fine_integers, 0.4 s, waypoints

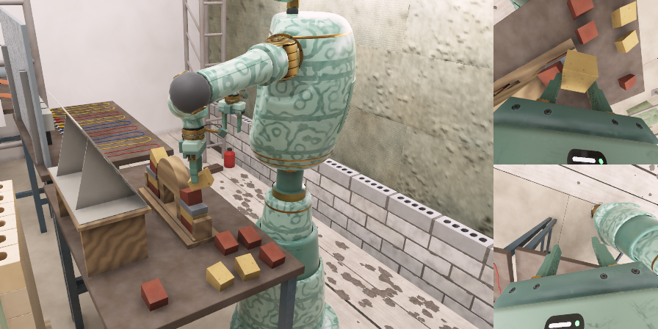R 296 -332 181, -1 0 -100, -96 27 1, 59. L 263 271 235, -6 7 -100, -8 99 7, 50. Base. Camera -108 1388 800, 17 -90 -41, -98 -20 2
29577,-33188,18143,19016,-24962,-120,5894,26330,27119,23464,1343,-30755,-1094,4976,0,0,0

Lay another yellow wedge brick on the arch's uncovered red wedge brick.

29587,-33203,18123,19016,-24962,-128,5894,29196,23663,22432,-6974,-30144,-349,4273,-2,6,-3
